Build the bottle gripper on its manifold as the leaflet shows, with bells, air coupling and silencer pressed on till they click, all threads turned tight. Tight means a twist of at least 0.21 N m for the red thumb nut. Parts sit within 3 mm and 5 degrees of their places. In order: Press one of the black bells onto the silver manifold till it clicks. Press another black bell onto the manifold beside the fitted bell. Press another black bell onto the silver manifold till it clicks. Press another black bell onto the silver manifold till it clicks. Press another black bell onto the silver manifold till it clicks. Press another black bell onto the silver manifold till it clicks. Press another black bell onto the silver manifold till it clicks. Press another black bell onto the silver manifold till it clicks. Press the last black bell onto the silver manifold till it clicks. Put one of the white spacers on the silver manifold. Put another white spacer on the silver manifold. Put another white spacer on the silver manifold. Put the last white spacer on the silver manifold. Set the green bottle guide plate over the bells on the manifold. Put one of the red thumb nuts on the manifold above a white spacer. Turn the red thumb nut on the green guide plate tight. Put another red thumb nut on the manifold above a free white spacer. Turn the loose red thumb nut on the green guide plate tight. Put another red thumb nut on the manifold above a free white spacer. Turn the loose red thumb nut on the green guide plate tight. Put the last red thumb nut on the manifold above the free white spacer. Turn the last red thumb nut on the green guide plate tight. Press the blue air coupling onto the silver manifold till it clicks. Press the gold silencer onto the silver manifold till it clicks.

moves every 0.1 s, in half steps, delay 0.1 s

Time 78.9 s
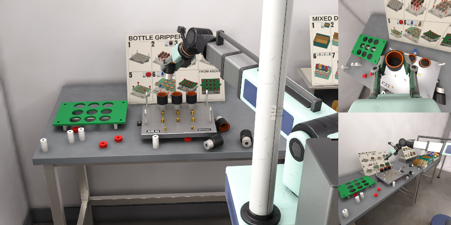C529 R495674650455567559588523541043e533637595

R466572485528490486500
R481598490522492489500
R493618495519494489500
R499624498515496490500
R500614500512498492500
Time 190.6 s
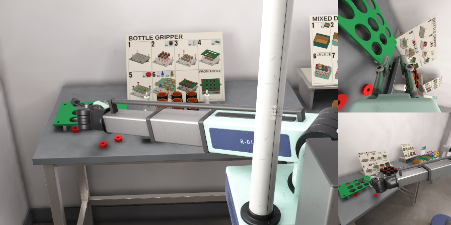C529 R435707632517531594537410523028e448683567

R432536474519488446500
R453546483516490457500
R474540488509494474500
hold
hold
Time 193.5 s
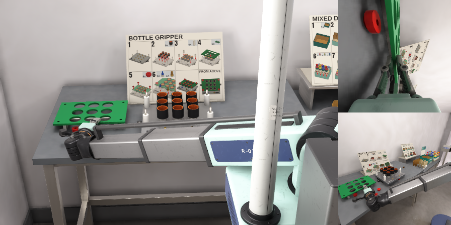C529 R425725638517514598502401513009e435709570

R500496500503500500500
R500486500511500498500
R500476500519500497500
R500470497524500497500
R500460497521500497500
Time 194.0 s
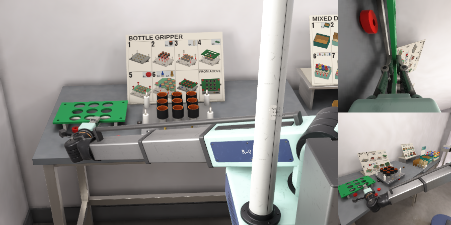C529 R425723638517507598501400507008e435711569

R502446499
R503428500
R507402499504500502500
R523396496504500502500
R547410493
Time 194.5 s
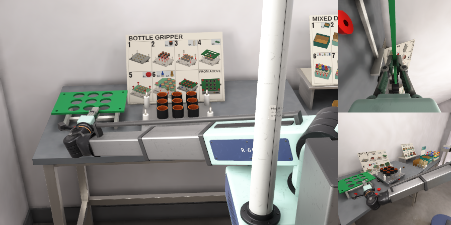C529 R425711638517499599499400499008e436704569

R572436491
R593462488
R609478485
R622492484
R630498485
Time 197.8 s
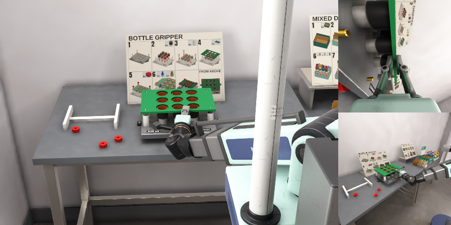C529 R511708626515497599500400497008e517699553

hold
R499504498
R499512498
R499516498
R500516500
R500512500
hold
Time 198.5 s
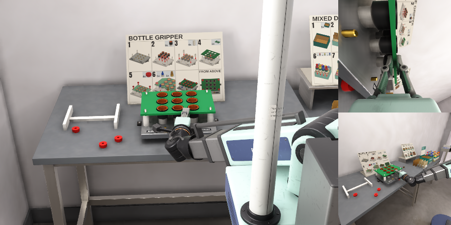C529 R511711626515497599500400497008e517701553

hold
hold
R500500500500500500512
hold
R500498500500500500500
R500500500
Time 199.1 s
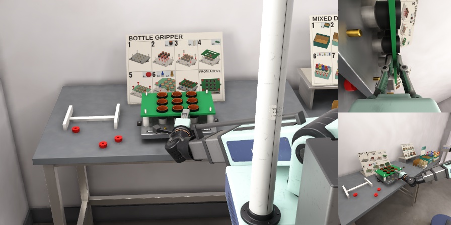C529 R511712626515497599500400497012e517702553

R500500497
R497500481
R490498461499504498514
R471488440494516500500
R452476430489532499520
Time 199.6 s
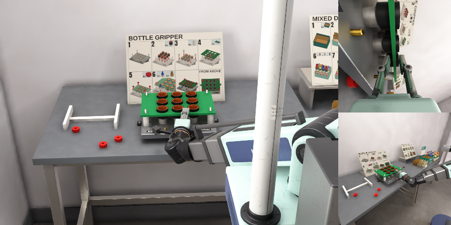C529 R510712623516497599500400497031e516702550

R437472431483544499500
R435482437479550497500
R446520454479546497500
R464556468482540497500
R481574485490528498500
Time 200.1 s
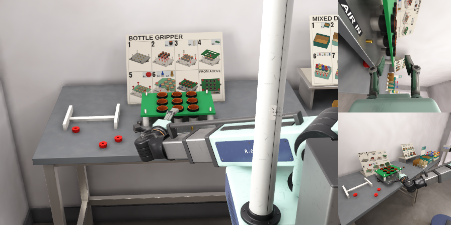C529 R499708610543508590499400509051e493695544

R492570494494516500500
R499546498
hold
hold
hold
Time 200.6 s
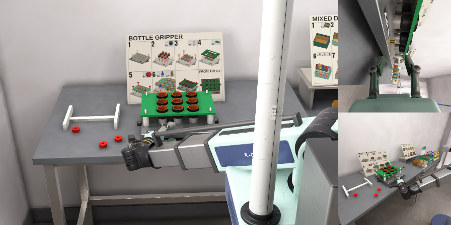C529 R497721607554512583500401514051e484704547

hold
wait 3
R493508501500506497500
R487514501500512497500
R484518500500512497500
R490516501500510500500
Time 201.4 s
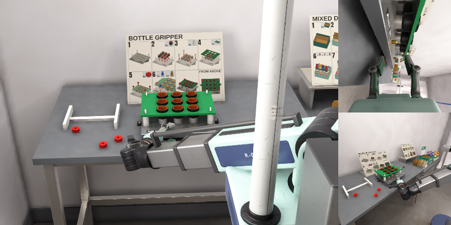C529 R496722608556511582500401514051e482705548

R496512501
R498510501500502500500
hold
hold
R505502506
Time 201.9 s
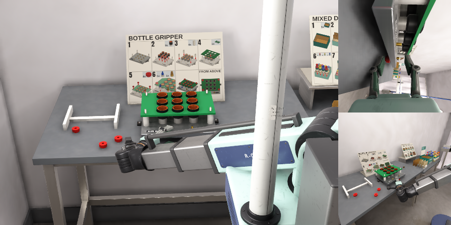C529 R494724608560511579500401514051e479707549

R509500513
R517500522
R519500528
R521500530
R521500530
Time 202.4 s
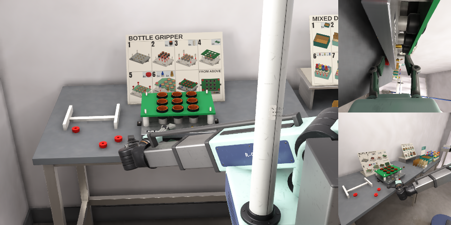C529 R497724611560511579500401514051e481707552

R522500531
R523500530
R522500528
R521500527
R514500519
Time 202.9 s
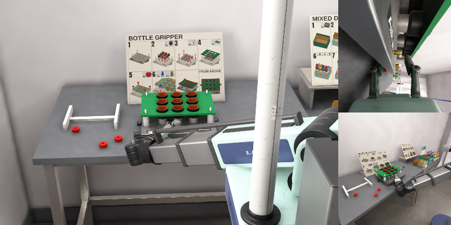C529 R502724618560511579500401514051e485707557

R506500510
hold
hold
hold
R513500497500502500500
R523500490500506500500
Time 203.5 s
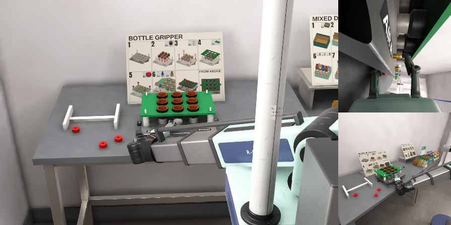C529 R503724620560511579500401514051e486707559

R532500485500508500500
R534500481500508497500
R533500480
R530500477
R530500477500502500500
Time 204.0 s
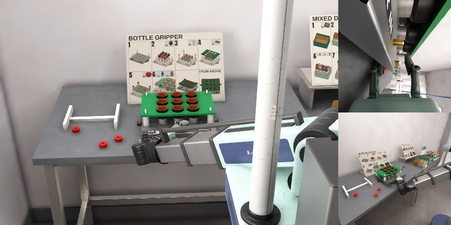C529 R510724616563510577500401514051e490707558

R530500477
R530500477
R528500478
R518500484
R509500492
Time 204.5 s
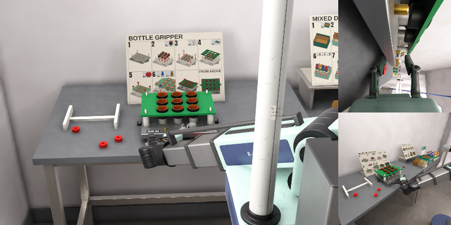C529 R516724611564511576500401514051e496707553

hold
hold
R492498491
R481498482
R473496476
R472494474
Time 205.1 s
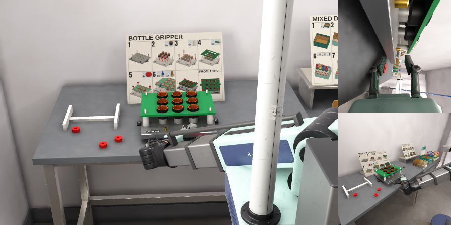C529 R515724609564510576500401514051e496707551

R473482476498500501500
R472468477493500501500
R457460487477496498500
R439464500458494497500
R423470512441490496500
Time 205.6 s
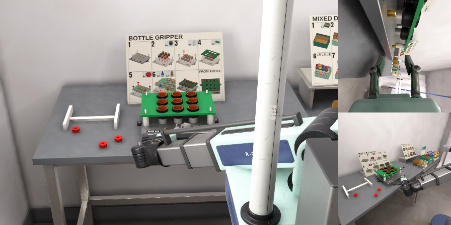C529 R509719604563514576500402518051e491701547

R414474520429486495500
R411476522425478496500
R409478524425474499500
R409478524426470501500
R409478524428466502500
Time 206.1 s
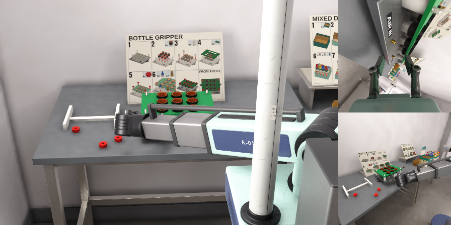C529 R491713608556549567493423563051e478680555

R406476523432462504500
R408476522432460507497
R406476521434456510500
R409476521437454513500
R412478521444452517500
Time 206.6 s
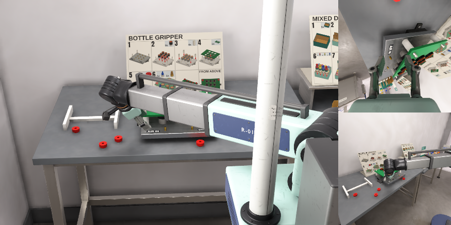C529 R471708613538581545473463589050e468660571

R416482520448454519500
R426490519456456520500
R435502514459460520500
R444530512460458521500
R453556510460458521500
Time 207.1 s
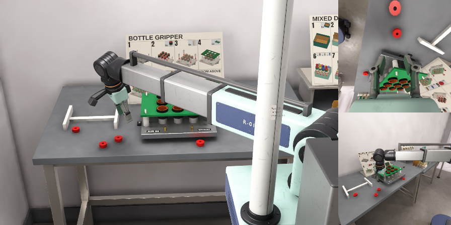C529 R453705617515597520446491584048e463650588

R467572508468466518500
R484566503479478513500
R494544500490488506500
hold
R500506500498498501500
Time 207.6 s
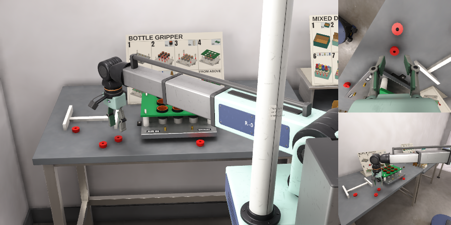C529 R447717618501600501429500571048e464659600

hold
hold
hold
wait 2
R500516500
R499534498
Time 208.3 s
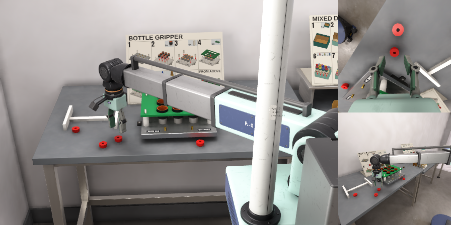C529 R447718618500600500429500570048e464659600

R499552498
R499558498
R500548500
R500532500
R500514500
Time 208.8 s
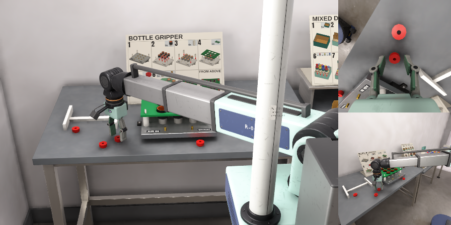C529 R447728618500600500429500570048e464668600

R500506500500500500470
hold
hold
hold
hold
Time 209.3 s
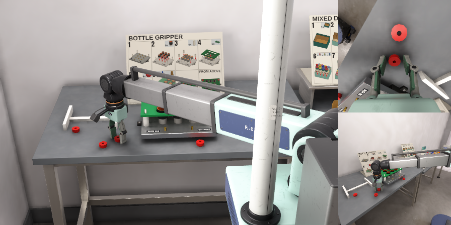C529 R447730618500600500429500570035e464670600

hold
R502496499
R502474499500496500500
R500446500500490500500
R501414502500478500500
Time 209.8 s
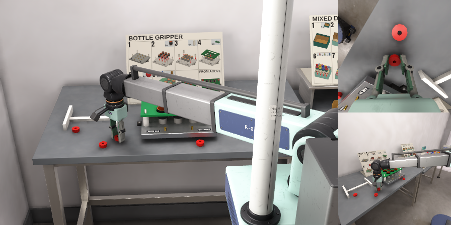C529 R447727618500600500428500569028e464669600

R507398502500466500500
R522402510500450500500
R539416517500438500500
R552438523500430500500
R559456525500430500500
